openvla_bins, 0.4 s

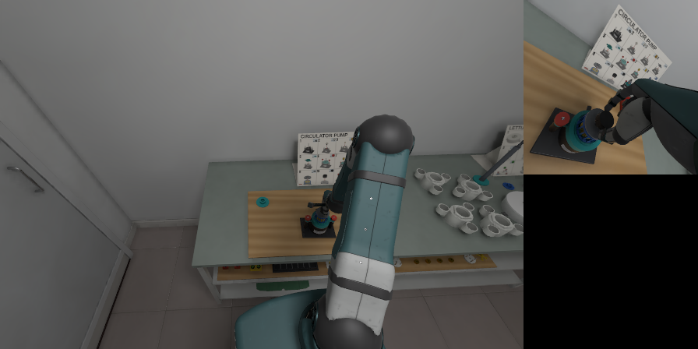R 274 150 961, 0 68 73, 29 -70 65, 21, tips 9 22 125, 22 71 126, 7 45 75. Camera 1739, 0 -68 -73

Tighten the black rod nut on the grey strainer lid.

128 128 128 128 128 128 0 132 142 127 126 115 126 128 128 128
